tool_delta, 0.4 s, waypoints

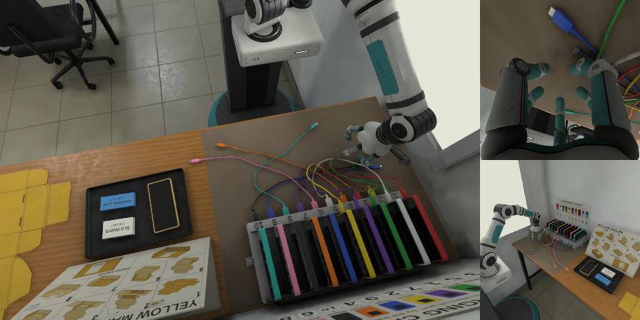R 382 741 360, -4 97 24, -99 -8 16, 61, tips 0 -39 147, 37 -12 147, 23 31 146, -22 31 146, -37 -12 146. Base. Camera 1599, -2 92 39, 100 2 0

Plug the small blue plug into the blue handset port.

R521486489505495524499t500501500i500500500m500500500r500500500l500501500 B500500500
